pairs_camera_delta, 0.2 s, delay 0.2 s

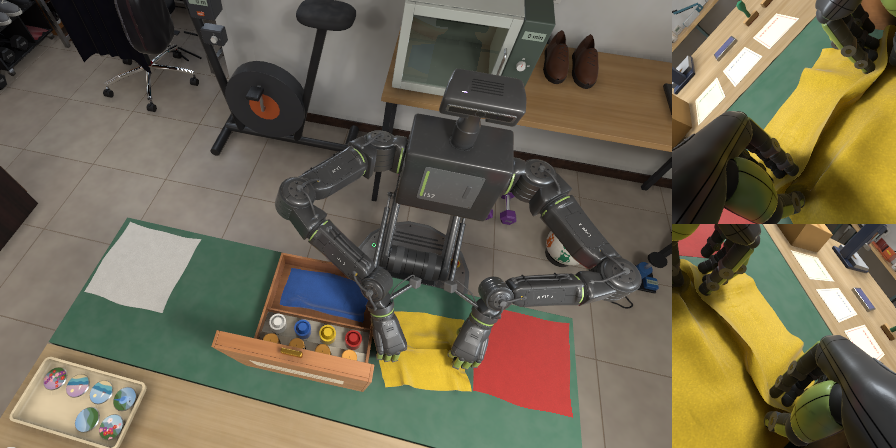R 149 333 1080, 0 57 82, 36 77 -53, 12, tips 14 26 126, 21 53 126, 4 52 126, -13 51 122, -28 55 109. L 314 346 1075, -4 56 83, 46 -73 51, 17, tips 14 -22 125, 21 -51 126, 4 -57 125, -13 -53 122, -28 -55 110. Base. Camera 1864, 1 -54 -84

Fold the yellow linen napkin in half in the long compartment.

R: position x=+1 y=+6 z=+2 rotation rx=+0.4 ry=-0.2 rz=+0.1 grip=-12 thumb thumb_x=+3 thumb_y=+32 thumb_z=-11 index index_x=-2 index_y=-16 index_z=-7 middle middle_x=+1 middle_y=-8 middle_z=-4 ring ring_x=+0 ring_y=-4 ring_z=+0 little little_x=+1 little_y=-6 little_z=+0 | L: position x=-2 y=+6 z=+1 rotation rx=+0.3 ry=+0.4 rz=-0.2 grip=-17 thumb thumb_x=+1 thumb_y=-5 thumb_z=-1 index index_x=+0 index_y=+4 index_z=-1 middle middle_x=+0 middle_y=+8 middle_z=+0 ring ring_x=+0 ring_y=+5 ring_z=+0 little little_x=+0 little_y=+5 little_z=+0 | base forward=+0 left=+0 turn_left=+0.0
